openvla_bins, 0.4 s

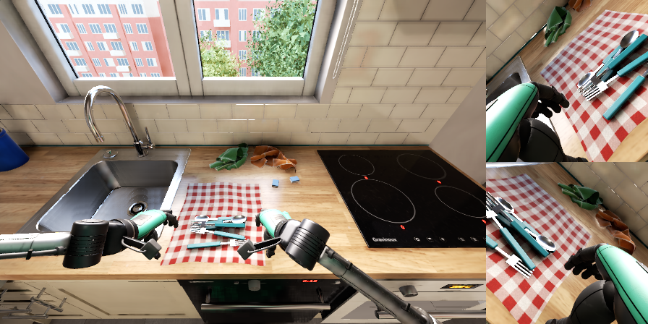R 61 213 516, -6 74 67, -20 -67 71, 74, tips 15 4 124, 21 93 126, 4 94 125, -13 94 122, -27 97 106. L -217 215 514, 6 75 66, -21 65 -73, 75, tips 15 -4 124, 21 -93 126, 4 -94 125, -13 -93 121, -28 -97 106. Base. Head 0 39. Camera 714, 0 -77 -64

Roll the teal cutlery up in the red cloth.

116 140 125 126 129 127 116 128 135 128 128 116 128 128 115 128 128 115 128 128 114 130 138 141 125 128 127 129 114 128 121 128 128 140 128 128 140 128 128 140 128 128 143 130 128 128 128 128 128
